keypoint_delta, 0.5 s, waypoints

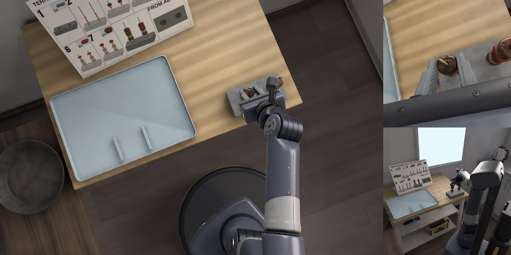R 157 905 211, -20 79 58, 94 -1 34, 31. Base. Camera 1869, -1 99 12, 100 1 0

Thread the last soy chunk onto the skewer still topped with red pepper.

R500500500486501494514501505 B500500500
